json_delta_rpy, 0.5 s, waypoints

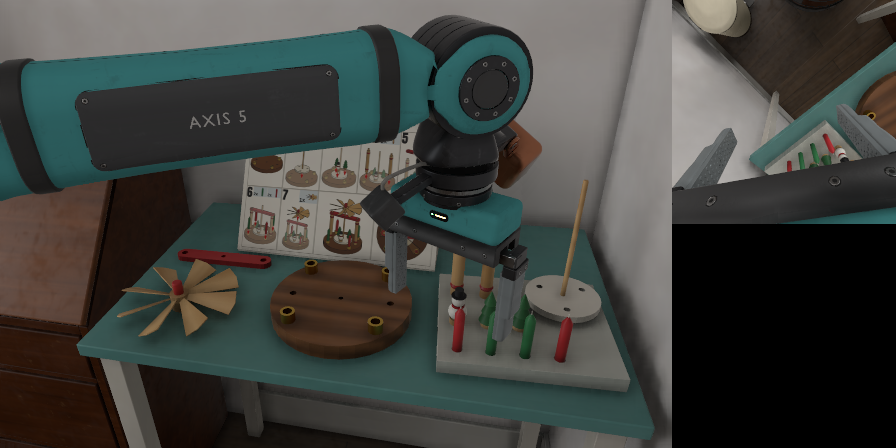R 533 -308 1067, 0 0 -100, -2 100 0, 110. Camera 151 -529 1394, 63 61 -48, 68 -73 -4

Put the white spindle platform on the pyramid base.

{"arm": {"position": {"x": 129.9, "y": -9.8, "z": -17.0}, "rotation": {"roll": 0.3, "pitch": -3.9, "yaw": 13.8}, "grip": 0.54}}
